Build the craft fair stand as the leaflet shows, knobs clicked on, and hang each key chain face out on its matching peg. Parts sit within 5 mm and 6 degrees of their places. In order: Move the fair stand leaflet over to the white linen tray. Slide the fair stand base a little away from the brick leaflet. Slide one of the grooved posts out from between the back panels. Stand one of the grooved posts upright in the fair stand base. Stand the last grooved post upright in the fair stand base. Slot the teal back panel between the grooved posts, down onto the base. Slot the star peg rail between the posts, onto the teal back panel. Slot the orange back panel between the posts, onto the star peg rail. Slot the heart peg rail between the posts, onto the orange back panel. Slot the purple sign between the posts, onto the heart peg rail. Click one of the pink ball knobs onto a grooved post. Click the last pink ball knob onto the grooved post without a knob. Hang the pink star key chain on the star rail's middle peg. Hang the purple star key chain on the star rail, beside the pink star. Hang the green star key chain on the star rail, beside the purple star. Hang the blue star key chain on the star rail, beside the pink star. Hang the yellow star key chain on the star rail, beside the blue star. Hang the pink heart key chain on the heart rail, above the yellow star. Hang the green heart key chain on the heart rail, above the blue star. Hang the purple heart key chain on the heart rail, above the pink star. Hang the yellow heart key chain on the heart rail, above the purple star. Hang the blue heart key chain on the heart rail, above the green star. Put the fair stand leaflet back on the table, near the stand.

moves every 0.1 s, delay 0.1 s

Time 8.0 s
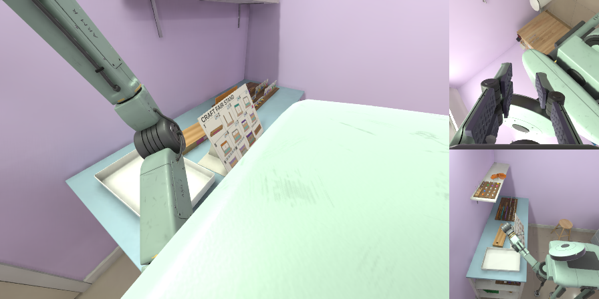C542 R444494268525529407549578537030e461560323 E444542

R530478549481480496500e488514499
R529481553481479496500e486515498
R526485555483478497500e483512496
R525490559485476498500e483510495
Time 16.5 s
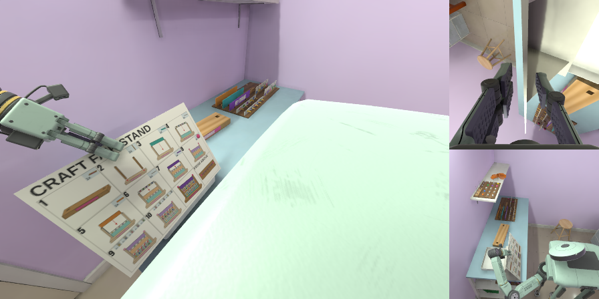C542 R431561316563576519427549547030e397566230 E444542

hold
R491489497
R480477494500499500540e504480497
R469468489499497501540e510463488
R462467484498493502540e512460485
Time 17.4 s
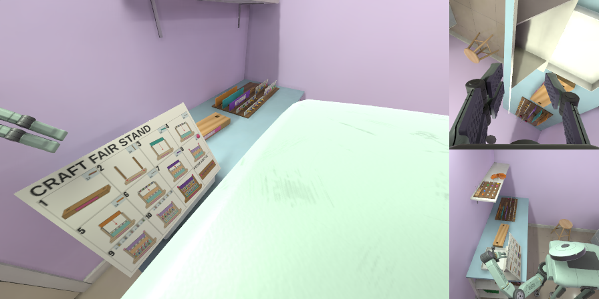C542 R409548307555580526418546532058e402551221 E444542

R449528474495481507500
R449529474494481507500e512493471
R450531474494482507500e513490474
R452534475495483507500
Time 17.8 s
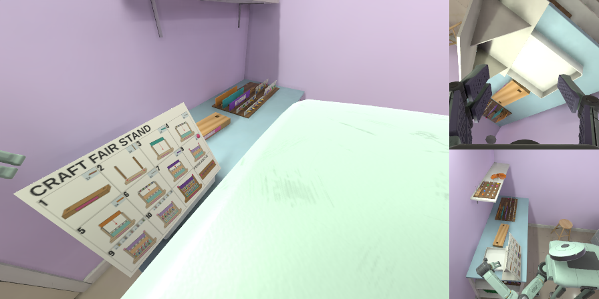C542 R384561294537587533408539500085e406550207 E444542

R459538479496485506500
R465539482496487505500
R477531488498491503500
R486521493499494502500
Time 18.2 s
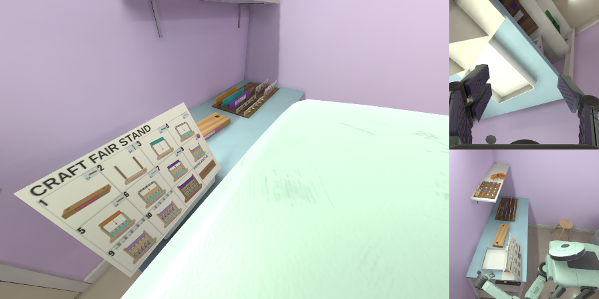C542 R368575286524591534407532480085e407554201 E444542

R493511497499497502500
R498503500
hold
hold
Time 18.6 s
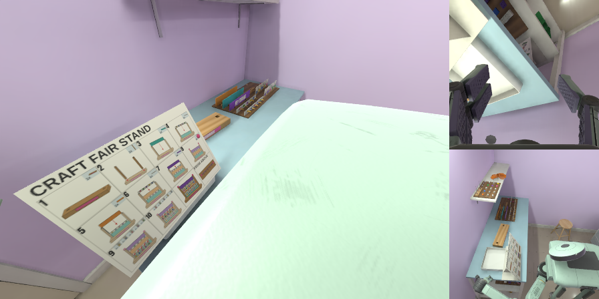C542 R364581284520592534408530475085e408556199 E444542

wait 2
B500498500
B500495500
B500492500
B500491500
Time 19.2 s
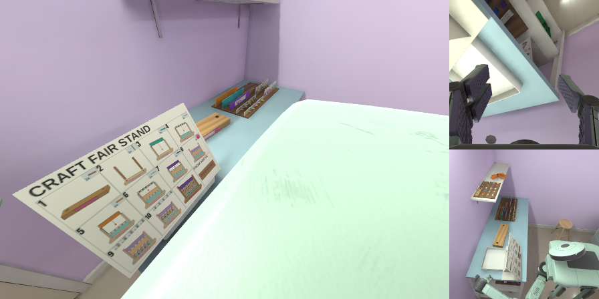C542 R364581284520592534408530475085e408556199 E444542

B500489500
B499488500
B499485500
B500484500
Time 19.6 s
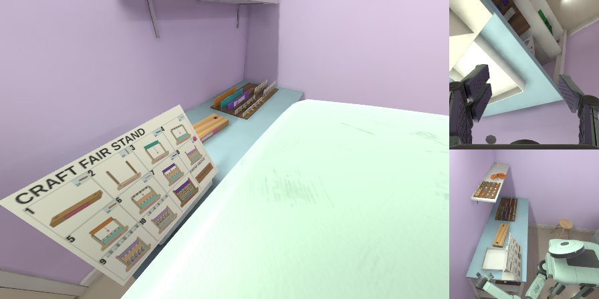C542 R364581284520592534408530475085e408556199 E444542

B500482500
B500480500
B500478500
B500476500
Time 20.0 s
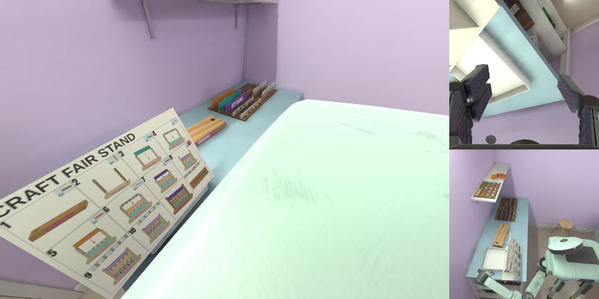C542 R364581284520592534408530475085e408556200 E444542

B500475500
B499473500
B499471500
B500470500
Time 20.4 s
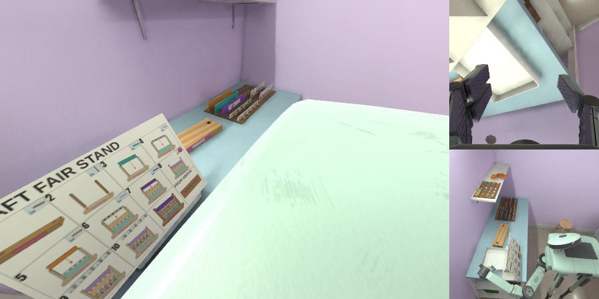C542 R364581284520592534408530475085e409556201 E444542

B500468500
B500468500
B499466500
B499465500
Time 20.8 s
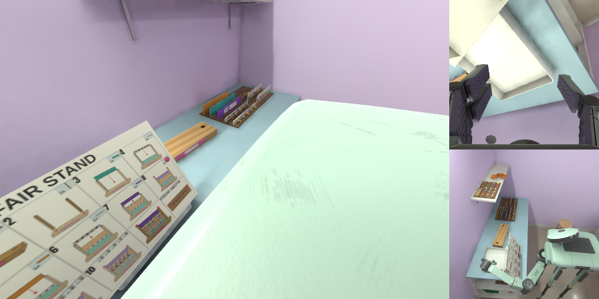C542 R364581284520592534408530475085e408556199 E444542

B500463500
B500462500
B500462500
B499460500
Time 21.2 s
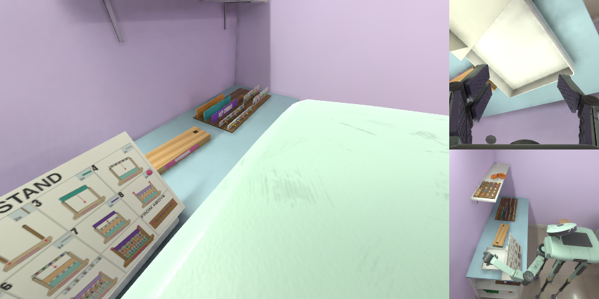C542 R364581284520592534408530475085e408556199 E444542

B499459500
B499457500
B500458500
B500458500
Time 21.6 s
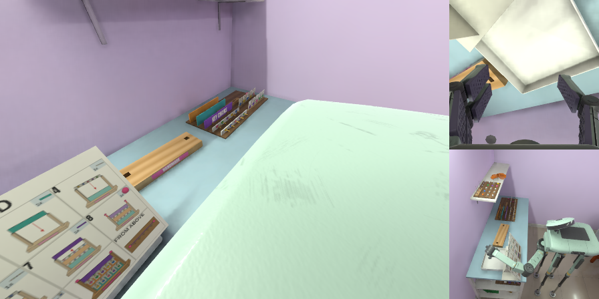C542 R364581284520592534408530475085e408556199 E444542

B500456500
B499455500
B499454500
B499455500
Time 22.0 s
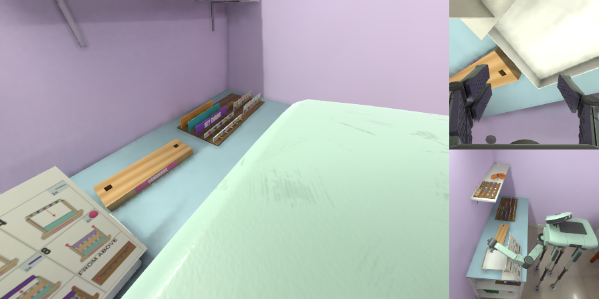C542 R364581284520592534408530475085e408556199 E444542

B500455500
B500454500
B499454500
B499453500
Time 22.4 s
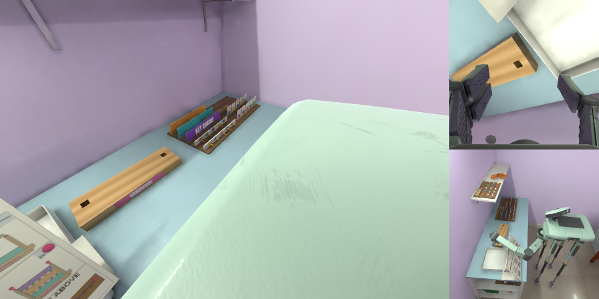C542 R364581284520592534408530475085e408556199 E444542

B499453500
B500454500
B500454500
B500454500
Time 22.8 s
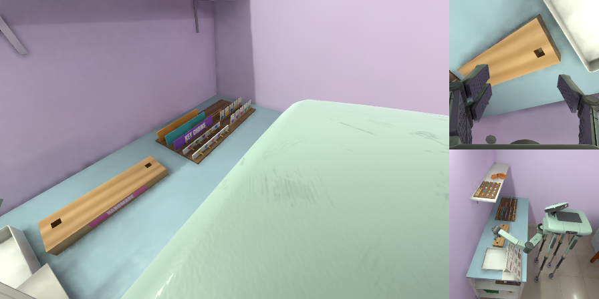C542 R364581284520592534408530475085e408556199 E444542

B499455500
B499456500
B499456500
R500500500 B500457500
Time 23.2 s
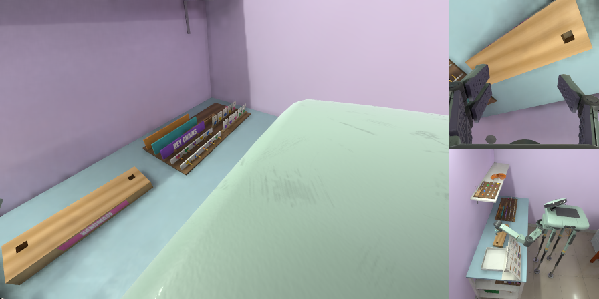C542 R364581284520592534408530475085e408556199 E444542

B500457500
B500458500
B499459500
B499460500
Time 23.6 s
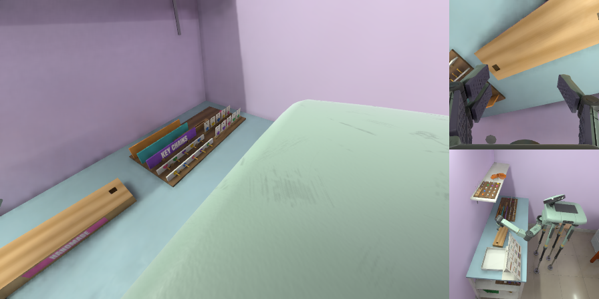C542 R364581284520592534408530475085e408556199 E444542

B499461500
B500462500
B500464500
B500464500
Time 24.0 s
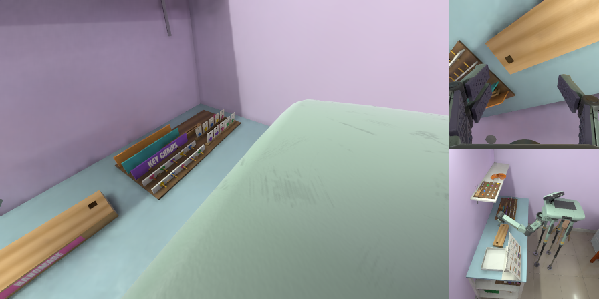C542 R364581284520592534408530475085e408556199 E444542

B499465500
B499466500
B500468500
B500469500
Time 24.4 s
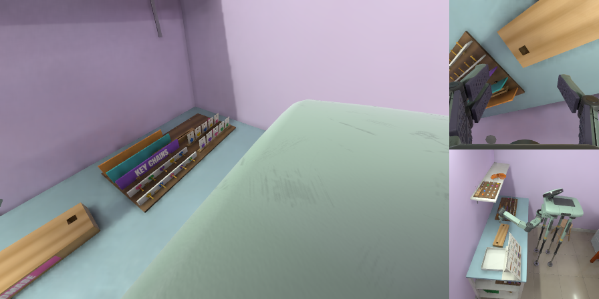C542 R364581284520592534408530475085e408556199 E444542

B500472500
B500473500
B500474500
B499475500
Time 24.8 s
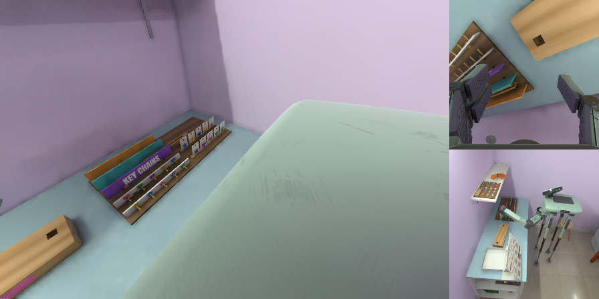C542 R364581284520592534408530475085e408556200 E444542

B499477500
B500480500
B500482500
B500483500
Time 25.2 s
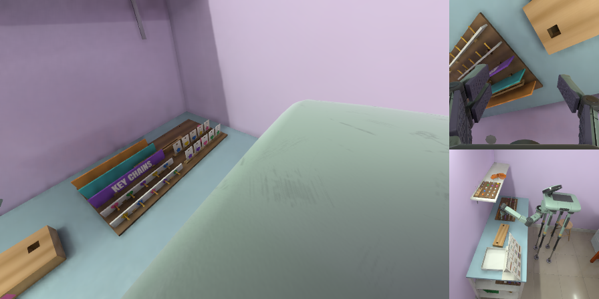C542 R364581284520592534408530475085e408556200 E444542

B500485500
B500487500
B500489500
B500491500
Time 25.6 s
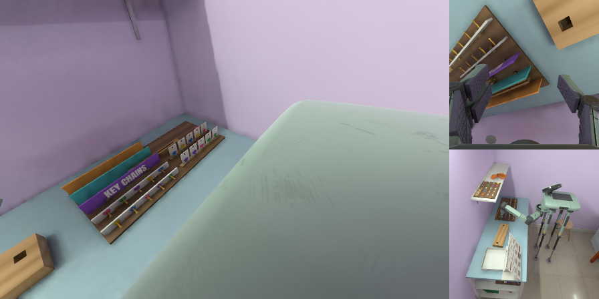C542 R364581284520592534408530475085e408556199 E444542

B500493500
B500494500
hold
hold
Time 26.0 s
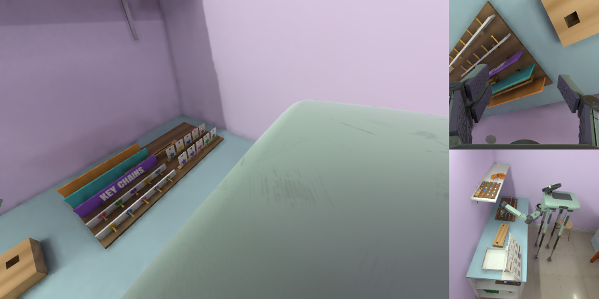C542 R364581284520592534408530475085e408556199 E444542

hold
E502500
E515498
E541495
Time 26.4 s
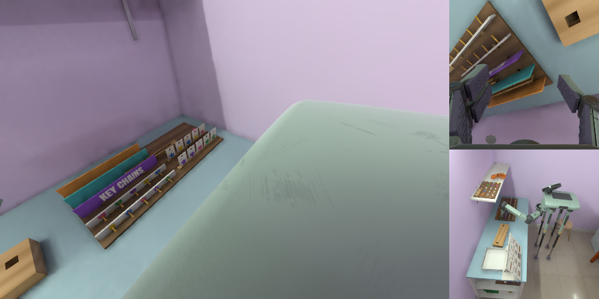C542 R364581284520592534408530475085e408556199 E444542

E574492
E605489
E628486
E639485
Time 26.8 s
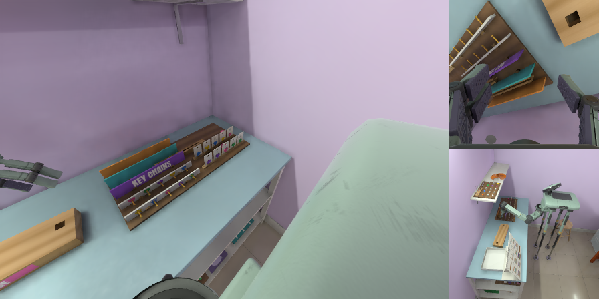C541 R383582317528592528405530499085e403557224 E459541

E635485
E617487
E590490
E554494
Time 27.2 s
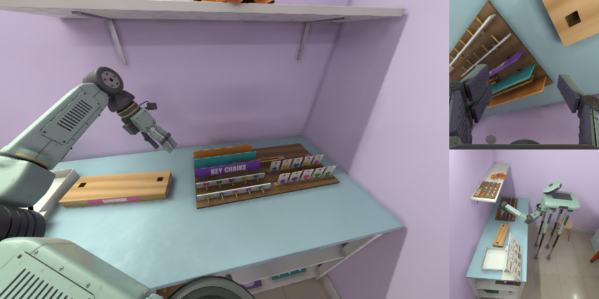C537 R459583369539592505423530556085e419558282 E495537

hold
hold
hold
hold
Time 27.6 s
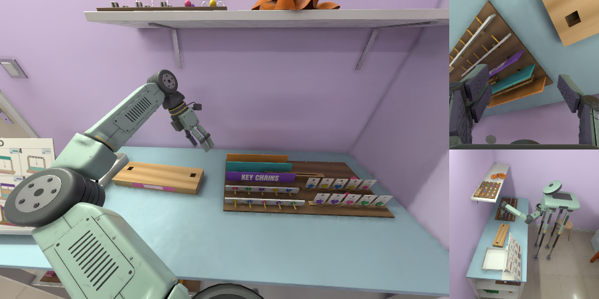C536 R478583373540592500431530566085e427559292 E503536

hold
hold
R490506506501496502500
R479513513501492503500
R468520520501488504500
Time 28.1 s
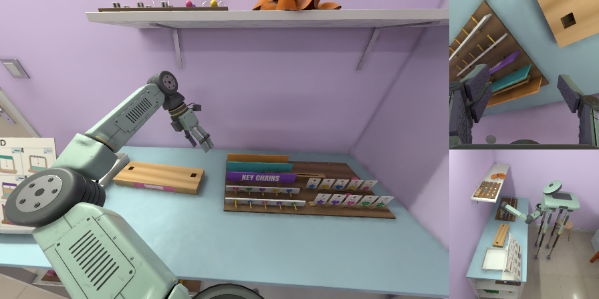C536 R475585375538593502428528564085e427559292 E503536

R462524524502485506500
R457526526503484507500
R456527527503483507500
R456527527503483507500
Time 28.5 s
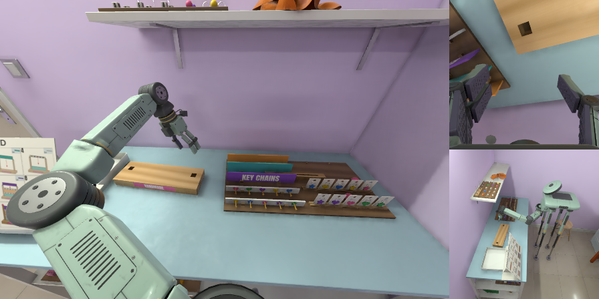C536 R458596385529595512414520546085e426561291 E503536

R456527527503483507500
R454528528503482508500
R455527527503482508500
R458526526503484507500
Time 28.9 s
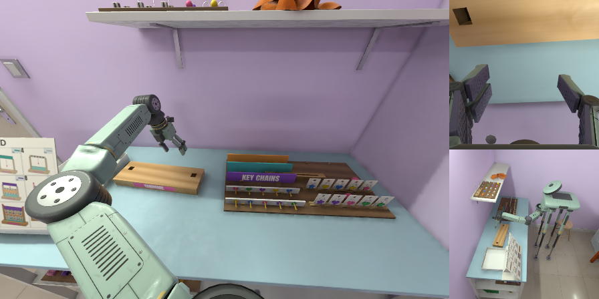C536 R436609398513597522402508520085e428564296 E503536

R462523523503486507500
R472517518503489506500
R482511512502492504500
R491505506
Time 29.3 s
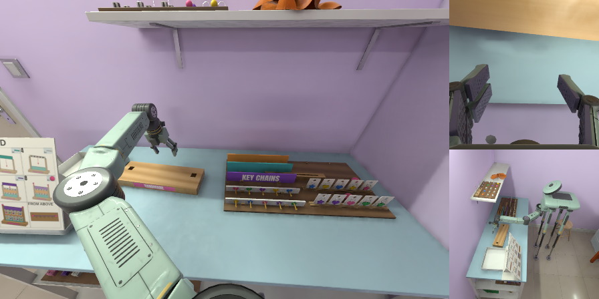C536 R424616406502597525400501505085e431567300 E503536

R497502502
hold
hold
hold
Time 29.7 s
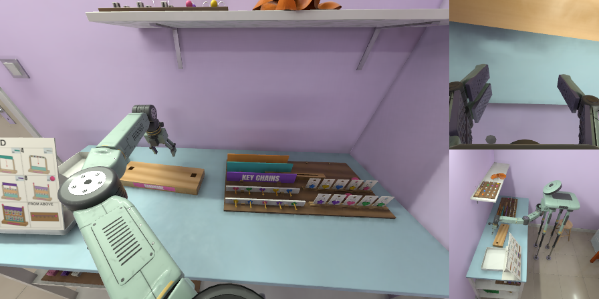C536 R423617407501597526400500503085e432568301 E503536

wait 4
R501515499
R501530497
R500535495
R499527494
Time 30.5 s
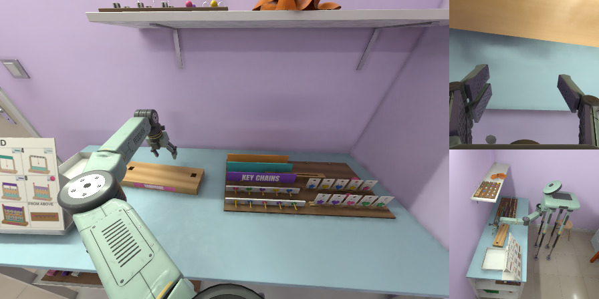C536 R423624406501597526400500503085e430571300 E503536

R499517491500499500500
R498507490
R497502489500499500500
R498501488500499500500
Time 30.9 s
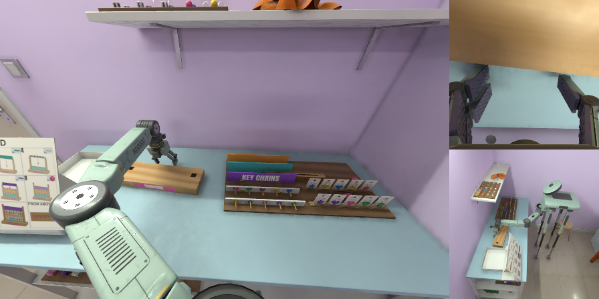C536 R422632403500597526400500502085e427574296 E503536

R496500486500497500500
R495500484500496499500
R494500482500495499500
R494500481500494500500
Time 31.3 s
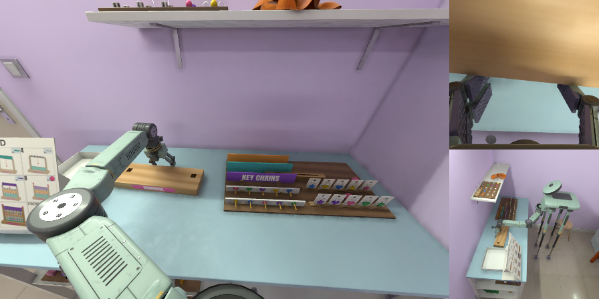C536 R421632397499596526400500498085e423573290 E503536

R494500482500494500500
R495500484499495500500
R497500491499497500500
hold
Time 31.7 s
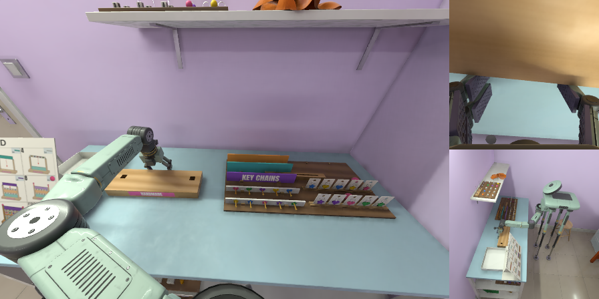C536 R419632389497596526401500489085e419572283 E503536

hold
R500498510
R500493519
R502479519
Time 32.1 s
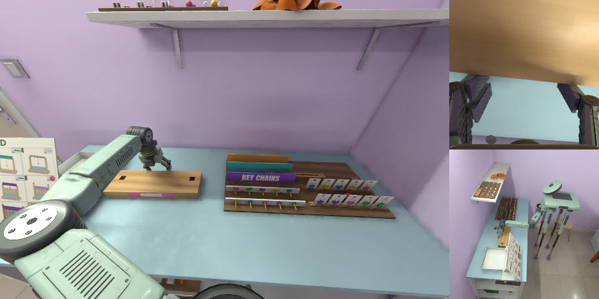C536 R418632390496597526401500488085e420572284 E503536

R503466514500500500460
R509465509500500500460
R520475506499501500460
R536485504497502500460
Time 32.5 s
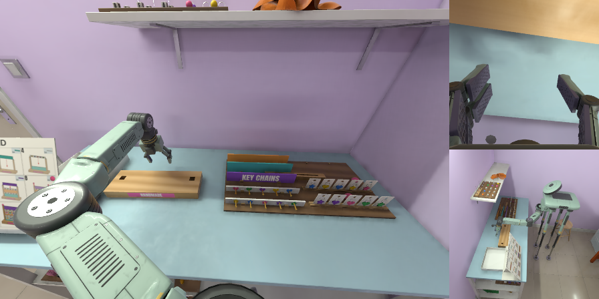C536 R420620396497597525401500488082e424567291 E503536

R551491502495503500460
R559494501495503500460
R561495501495503500460
R562494501495504499463
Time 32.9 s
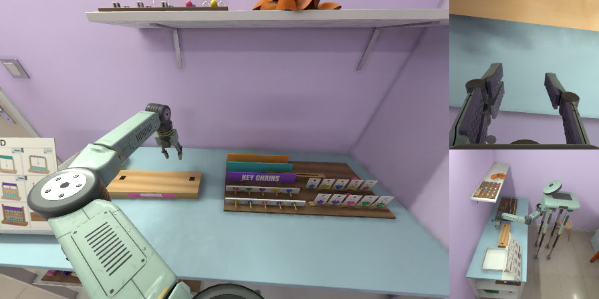C536 R440615397498598520400499492049e429562296 E503536

R562494501494504499500
R561494501494503499500
R561494501495503500500
R563494501495504500500
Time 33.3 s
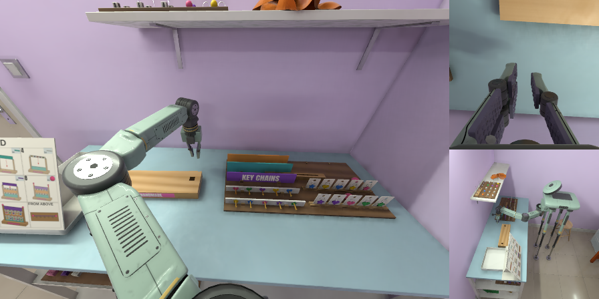C536 R467612398499599512400499497013e438558305 E503536

R561495501495504499500
R558495501495503499500
R553495500495503500500
R540496500496502500500
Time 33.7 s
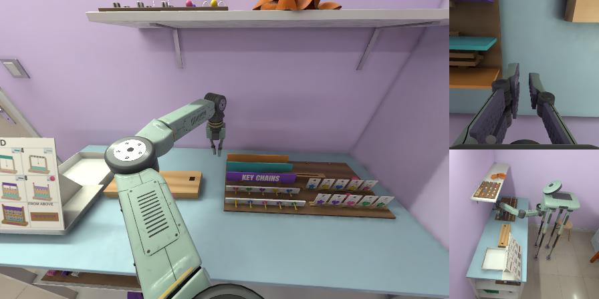C536 R494610398500600504400500503012e451556316 E503536

R526497501
R512498501499501499500
R504499500
hold
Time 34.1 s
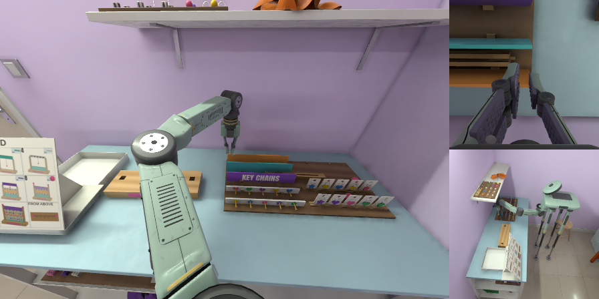C536 R507609398500600500400500505012e460556321 E503536

hold
R498514499
R496527498
R496534499
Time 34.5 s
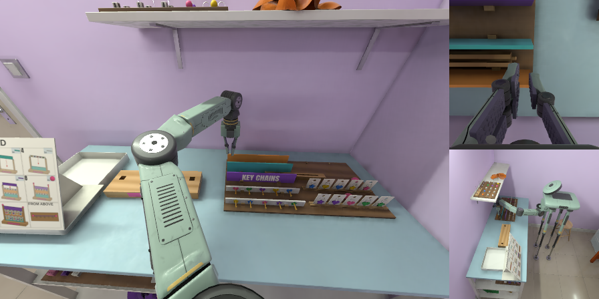C536 R507613398500600500400500505012e458559321 E503536

R499532500
R501528500
R501523500
R505514500
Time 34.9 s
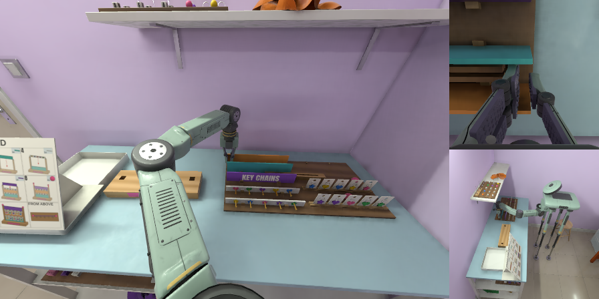C536 R506624398500600500400500505012e457563322 E503536

R510505499
R515500499
R518500499
R522500499
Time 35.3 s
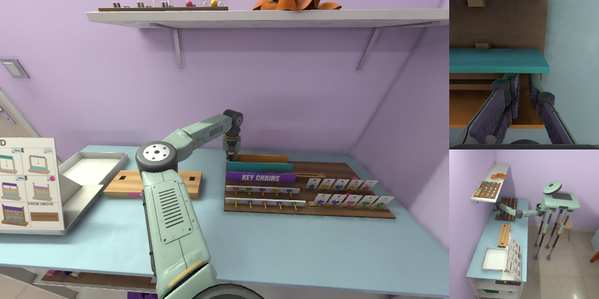C536 R510628397500600500400500505012e458565323 E503536

R525500499
R527500499
R527500499
R527500499
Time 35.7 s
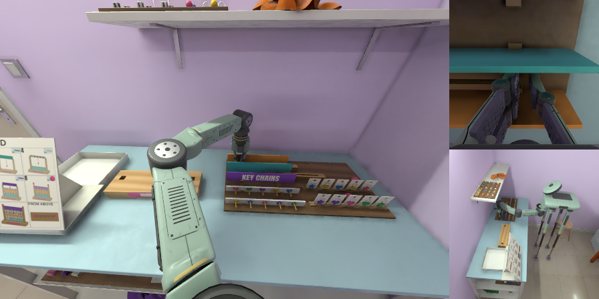C536 R521628397500600500400500505012e464565326 E503536

R527500498
R528500498
R527500499
R526500499
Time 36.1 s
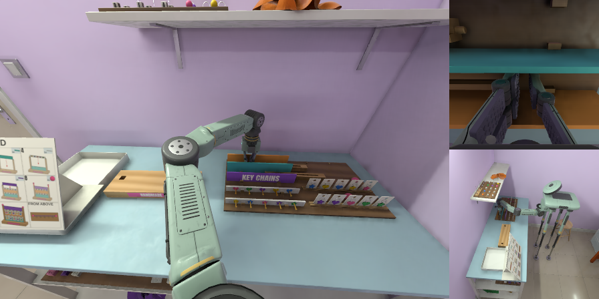C536 R533628396500600500400500506012e472565329 E503536

R527500498
R528500498
R528500499
R527500499
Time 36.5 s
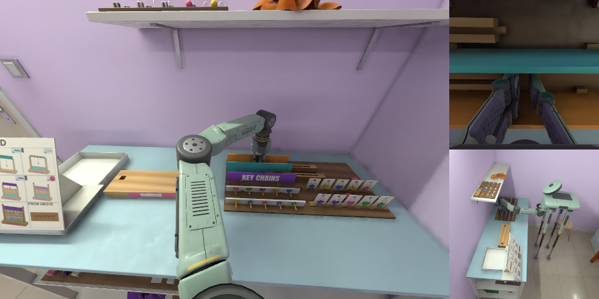C536 R545628396500600500400500505012e480565332 E503536

R527500499
R527500498
R527500498
R525500499
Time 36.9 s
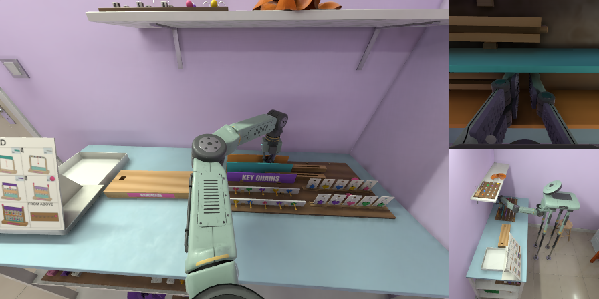C536 R557628395500600500400500505012e490566334 E503536

R521500499
R512500499
R504500500
hold
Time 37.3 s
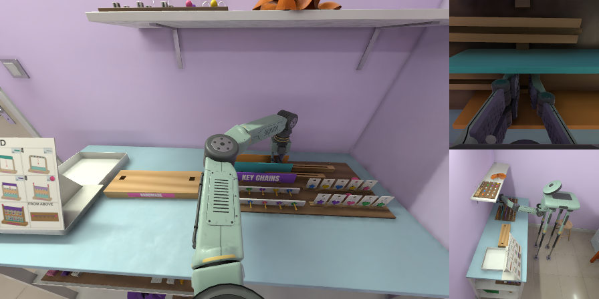C536 R565628394500600500400500505012e497567334 E503536

hold
R498487500
R496472500
R497462500
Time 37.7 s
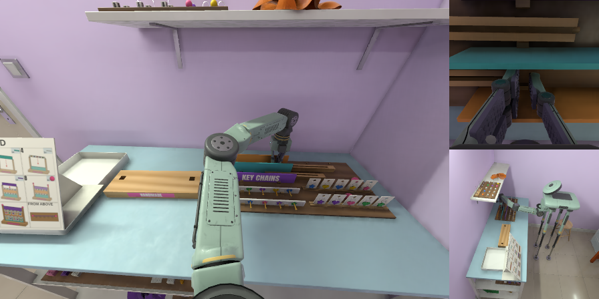C536 R565622395501600500400500505012e497564334 E503536

R501460499500498500528
R505471497498494499500
R509485495497489498500
R513495493495483496500
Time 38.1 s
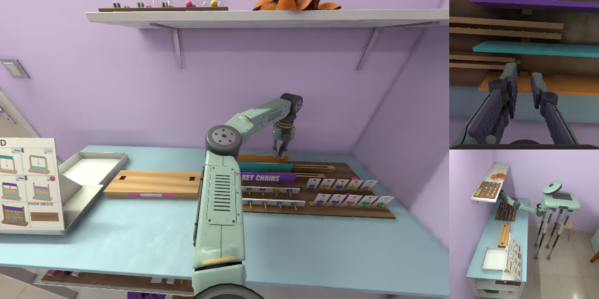C536 R566610394502600499400502499022e499559333 E503536

R517498491494478495500
R518499490494476495500
R519499490493474494500
R518499490493475493500
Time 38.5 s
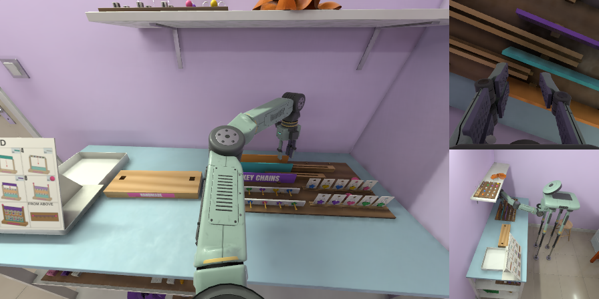C536 R574609389512599491408508461040e501559333 E503536

R518500491493475494500
R519500491493475494500
R519499490494475493500
R519499490494475493500
